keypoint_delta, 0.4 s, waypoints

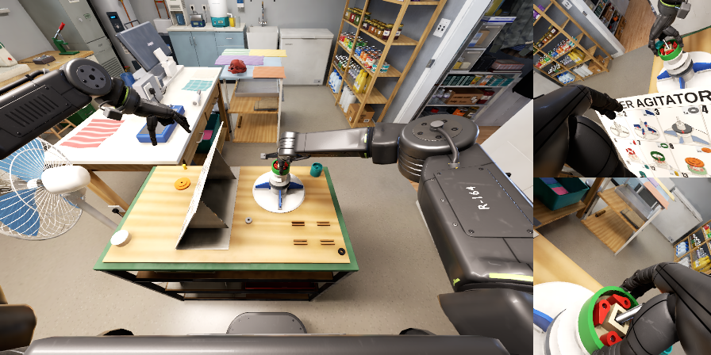R 56 494 494, -1 100 1, 0 -1 100, 64, tips 14 2 105, 21 80 106, 5 79 105, -9 36 47, -18 35 43. L -282 315 441, 1 100 1, -77 2 -64, 81, tips 13 11 103, 20 -89 104, 6 -89 106, -9 -34 56, -18 -33 50. Base. Head 0 49. Camera 667, 0 75 66, 100 0 0

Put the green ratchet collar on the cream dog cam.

R500497500500501496500500505t500498500i500502500m500502500r500499500l501499500 L472567521522499481478499520t499498501i500502501m500502500r500499499l500500500 B500500500 E500500
